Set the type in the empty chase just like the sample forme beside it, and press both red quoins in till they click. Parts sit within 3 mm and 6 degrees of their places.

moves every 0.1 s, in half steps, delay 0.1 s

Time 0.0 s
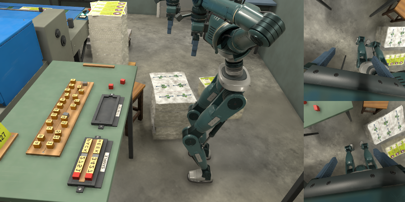C538 R529615564500600499515501599110e547571637 L550608489499600500515500599110e592560427

hold
B502502502
B505506509
B511512517
B516519526
B521524533
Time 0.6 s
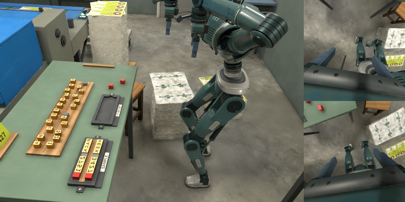C538 R526615558500600499511501599110e542571633 L549608484499600500511501599110e593560424

B524529539
B527532544
B529535548
B530537550
B530537550
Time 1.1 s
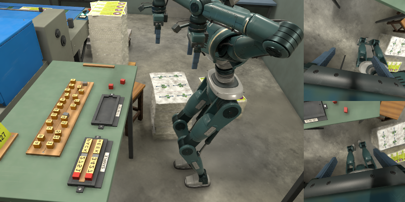C538 R507615525500600499493501600110e509571599 L543608455499600500493500600110e598560404

B530536549
B528533546
B525530542
B522526536
B518522529
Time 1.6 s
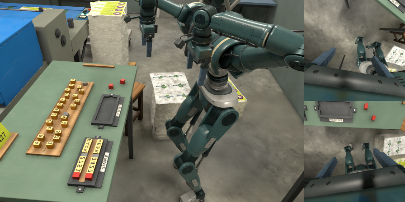C538 R497615491500600500477500597110e485571565 L543608429499600500477500597110e606561387

B513516522
B508509514
hold
hold
hold
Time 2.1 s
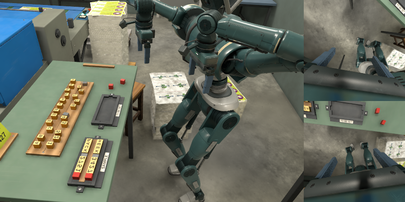C538 R495615482500600500472500596110e480571555 L544608422499600500472500596110e609561383

hold
hold
hold
hold
R484510521500522500460
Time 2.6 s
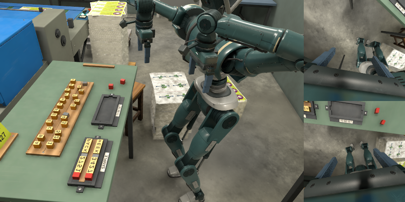C538 R495615482500600499472501596110e480571555 L544608422499600499472500596110e609560383

R468522543500544500460
R453534562500562500460
R445538574500574500460
R441540578500580500460
R441540578500582500467e516516579
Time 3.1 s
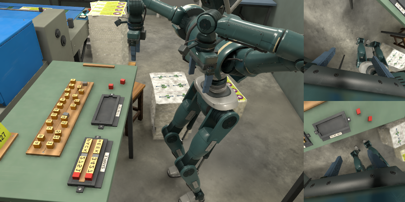C538 R484622496500600499523501597072e480574569 L544608422499600499472500596110e609561383

R441542578502582501500
R440540580502582501500
R440542580500582500500
R440542580500582500500
R441542578502582501500
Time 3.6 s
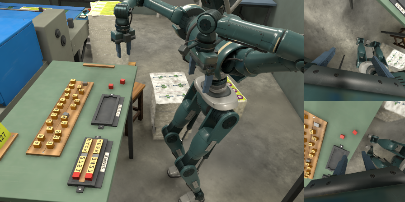C538 R468634518500600500584500553044e485581589 L544608422499600499472500596110e609561383

R441540578502582501500e524518545
R441540578500582500500e524514541
R441540578500582500500
R441540578502580501500
R441542578502580501500
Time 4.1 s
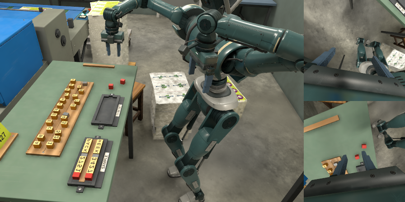C538 R452645539500600500598500479044e492586602 L544608422499600499472500596110e609561383

R441542578500582500500
R440542580502582501500
R440540580502582501500
R441540578502582501500e499512502
R441540578502582501500e494512495
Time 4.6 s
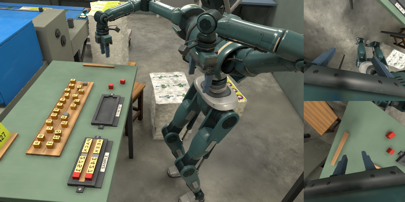C538 R434657563501600500549500413044e494593606 L544608422499600499472500596110e609560383

R443542577500580503500e492510491
R447552570500572503500e485522486
R454558558502560501500e481526478
R472562534502536501500
R490556510
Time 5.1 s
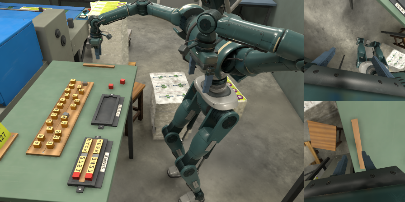C538 R421672579501600500491500400044e490598602 L544608422499600499472500596110e609561383

R500532500
hold
R500500500500500500500
R500500500
hold
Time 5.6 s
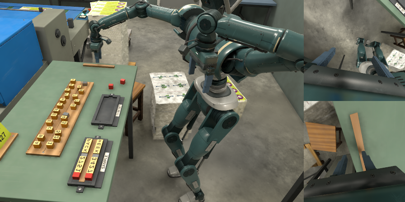C538 R421676580500600500490500400044e490600602 L544608422499600499472500596110e609560383

R498502496500500500488
R487508488500498500500
R477514478
R472518474500498500500
R474518475499496502500
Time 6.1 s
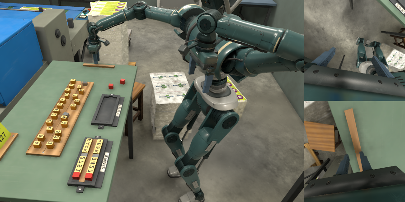C538 R417679576501600500492500400032e486602596 L544608422499600499472500596110e609560383

R484518485
R494516495500500500500
R500514500
R500510500
R500506500
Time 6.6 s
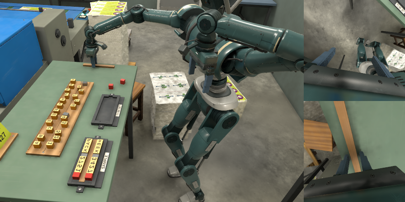C538 R415683574500600500493500400032e484605592 L544608422499600499472500596110e609560383

hold
hold
R500500500500500500482
hold
hold
hold
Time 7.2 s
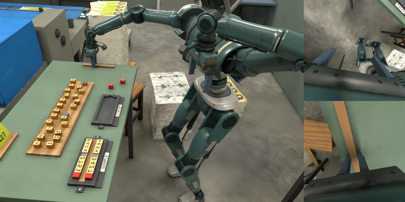C538 R415683574500600500493500400020e484605592 L544608422499600499472500596110e609560383

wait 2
R500496500500500500493
R500472500500500500504
R502444497500498500500
R509432474500490500500
R519438452501480498500
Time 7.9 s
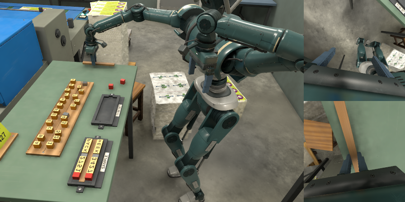C538 R415677573500600500493500400019e485602594 L544608422499600499472500596110e609560383

R525464429503470500500
R531488416503464500500
R534502408501462498500e488490479
R532502407501464498500e484490471
R534502408503462500500e484492468
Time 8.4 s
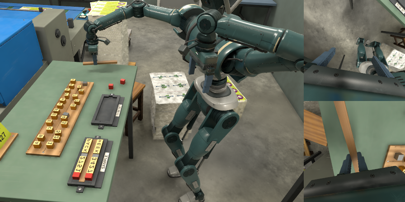C538 R422669554500600502521502402019e484597592 L544608422499600499472500596110e609560383

R533502410503462500500e482492461
R533502410503462500500e483496460
R531502408503462500500e482500454
R533502410502462501500e482502451
R534502408500464500500e482500447
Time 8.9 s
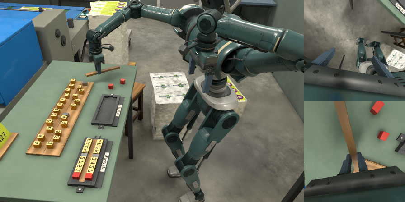C538 R431669530499600505554505416019e479595582 L544608422499600499472500596110e609560383

R534500408500464500500e483500442
R531502408502462501500e485498436
R531502408502462501500
R531502408502462501500
R533502410502462501500
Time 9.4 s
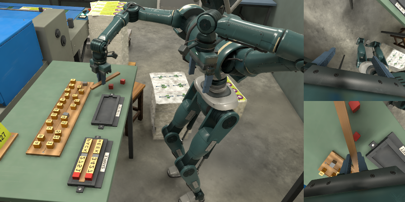C538 R441670502496600506582507443019e475595562 L544608422499600499472500596110e609560383

R533502410502462501500
R531500408500464503500
R531500408500464503500
R531502408500462503500
R529508414500464503500
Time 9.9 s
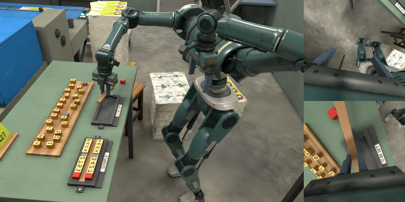C538 R450670477492600505596509474019e476597542 L544608422499600499472500596110e609560383

R524520435500474503500
R514528461502484501500
R506522482500492500500
hold
hold
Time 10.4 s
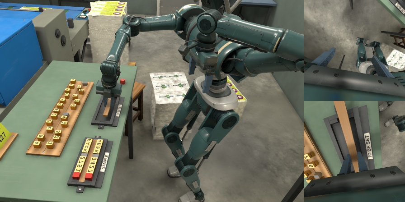C538 R454675465490599504599510492019e478601533 L544608422499600499472500596110e609560383

hold
R486508485
R474514471498498499500
R482512477
R493504492499498502500
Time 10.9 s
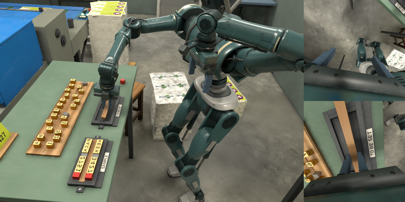C538 R452677462491600504599509493019e479603529 L544608422499600499472500596110e609560383

R500504500
R500508500
R501510498
R502508497
R502506497497498500500
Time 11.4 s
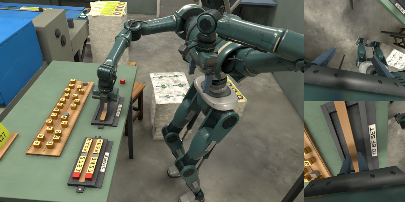C538 R451679461490599503599510493019e480604528 L544608422499600499472500596110e609560383

R500506497496498499500
R500508497495500496500
R501508498496502492500
R500506500498502486500
R502506501498500483500
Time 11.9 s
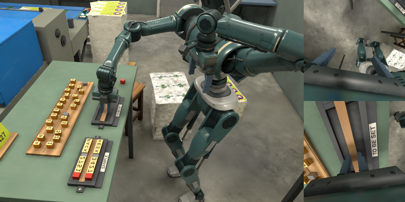C538 R451681460494600500600506493019e480607528 L544608422499600499472500596110e609560383

R502506501
R500502500
hold
hold
R500500500498502499510
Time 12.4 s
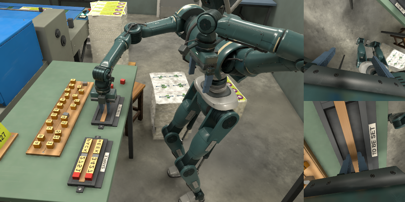C538 R451681460500600499600500493019e480608527 L544608422499600499472500596110e609560383

R500500500498502499509
hold
R500500500500500500500
R500492500
R500474500
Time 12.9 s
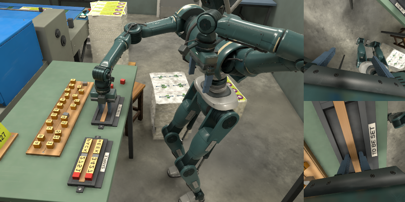C538 R451681460500600499600499493028e480608528 L544608422499600499472500596110e609560383

R500454500
R498438499
R498436499500500500516
R500444500
R502462501
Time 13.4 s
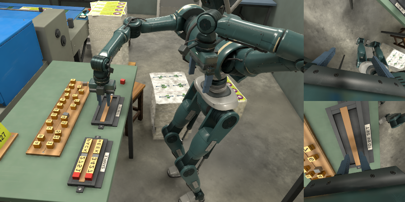C538 R451668460500600499600500493033e479601529 L544608422499600499472500596110e609560383

R500482500
hold
hold
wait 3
B500501500
B502504502
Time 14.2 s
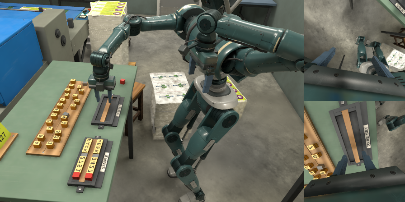C538 R451664460500600499600500493044e479599530 L544608422499600499472500596110e609560383

B506508504
B509512506
B512516508
B514521510
B516524511
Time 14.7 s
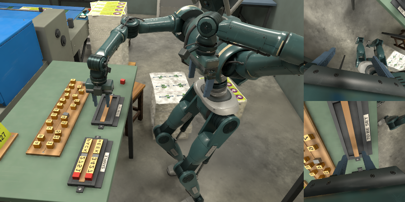C538 R449664449500600499600500495044e475599519 L544608413499600499470501595110e609560375

B518527512
B521530514
B523533516
B524535517
B524537517
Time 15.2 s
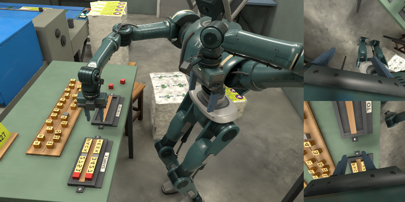C538 R446664425500600499600500500044e470599500 L543608394499600499465500594110e609560362

B525538518
B526538518
B526538518
B526538518
B525538518
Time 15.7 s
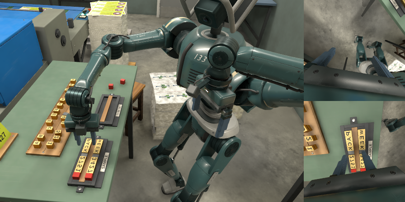C538 R445664393501600499600500507044e463599469 L543608368499600499459500591110e612560341

B524537517
B523535516
B522532515
B520529514
B518527513
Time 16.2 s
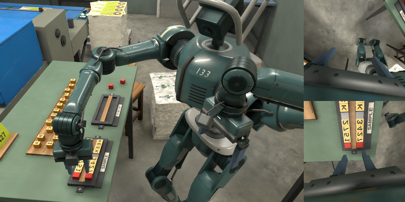C538 R445664363501600499599500513044e459599439 L545608344499600499454500589110e615560321

B516524512
B514520510
B511516507
B508512505
B506507504
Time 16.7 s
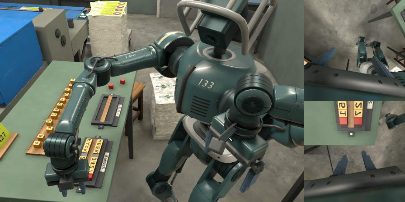C538 R446664345501600499599500517044e457599420 L546608330499600499450500587110e618560308

hold
hold
hold
hold
hold
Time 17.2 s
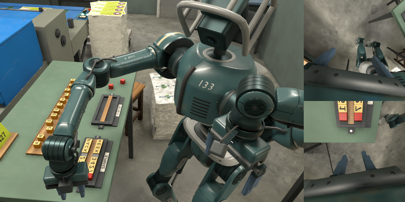C538 R447664343501600499598500517044e457599417 L547608329499600499450500587110e618560306

hold
hold
hold
E489500
E466501
E435502
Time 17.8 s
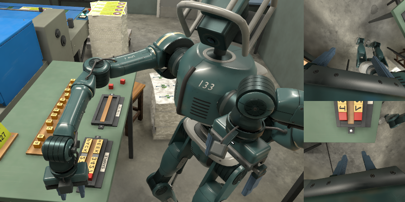C538 R447664343501600499598500517044e457599417 L547608328499600499450500587110e618560306

E404503
E377503
E357504
E346504
E345504
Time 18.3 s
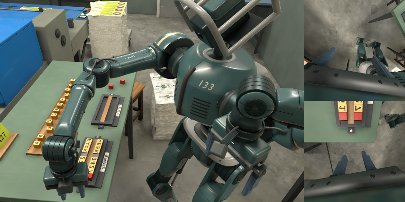C538 R447664343501600499598500517044e457599417 L547608328499600499450500587110e618560306

E355504
E375503
E403502
E437502
hold
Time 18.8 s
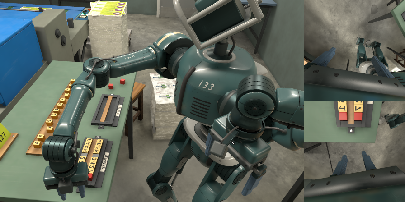C538 R447664343501600499598500517044e457599417 L547608328499600499450500587110e618560306

hold
hold
hold
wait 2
R498500505
R493500529
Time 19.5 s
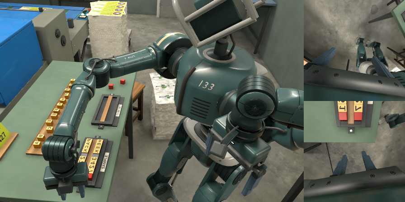C538 R447664343501600499598500517044e457599417 L547608328499600499450500587110e618560306

R484502559500502500500
R477502585500504500500
R474502600500504500500
R470502606500504500500
R470504609502504499500
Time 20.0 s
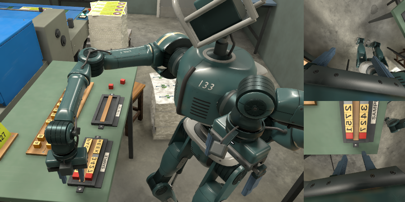C538 R442664360500600499599500515044e448597434 L546608328499600499450500587110e618560306

R472504610501506497500
R471502608
R471502608502504499500
R471502608502504499500
R471504608502504499500e512492595
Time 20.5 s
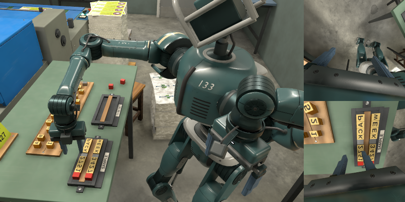C538 R433665392500600499599500511044e445596469 L547608328499600499450500587110e618560306

R470504609500504500500
R471502608500506500500
R471502608502506499500
R471502608502504499500
R470502609502504499500
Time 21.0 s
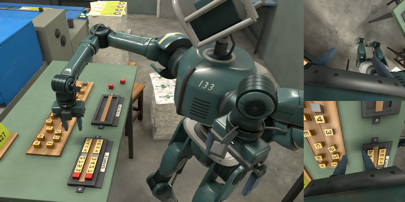C538 R426666419500600499600500506044e450596489 L547608328499600499450500587110e618561306

R470504609500504500500
R471504608500504500500
R471502608503504501500
R470502609503504501500
R470504609500504500500
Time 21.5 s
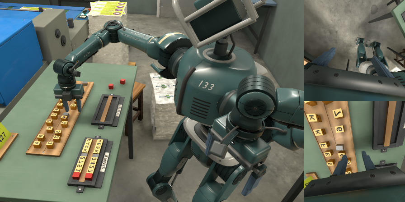C538 R418666448500600499600500503044e461598508 L547608328499600499450500587110e618561306

R471504608500504500500
R470502606500506500500
R470502606
R470502609502504499500
R470502609503504501500
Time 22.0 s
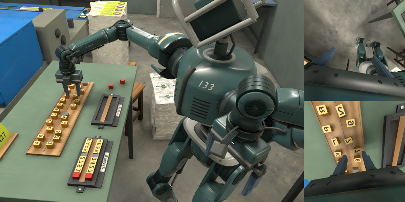C538 R409667481500600499600500499044e473600520 L547608328499600499450500587110e618561306

R471502608501506502500
R471502608
R471504608502504499500
R470504602502504499500
R475510581501504502500e485496490
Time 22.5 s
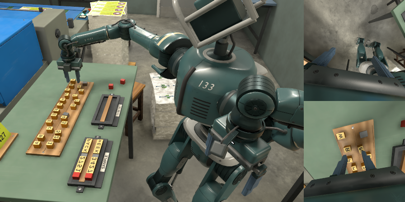C538 R401668507501600499600499495044e474601521 L547608328499600499450500587110e618561306

R484516559e485496490
R491512530
hold
R500500500
R500500500
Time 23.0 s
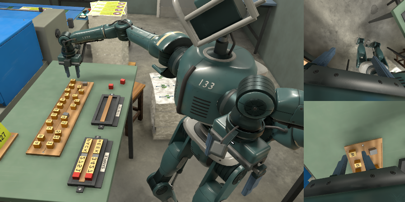C538 R398670521500600499600500493044e471601519 L546608328499600499450500587110e618560306

R499502498500500500492
R493514495
R488526490
R492528493
R496522497
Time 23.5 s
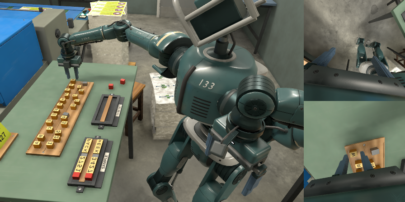C538 R396673520500600499600500493036e470601517 L547608328499600499450500587110e618560306

R500514500
R500510500
hold
hold
hold
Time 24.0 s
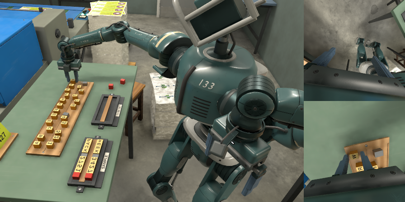C538 R396677519500600500600500493036e468602516 L547608328499600499450500587110e618560306

R502500499502500499479
hold
R500500500
hold
hold
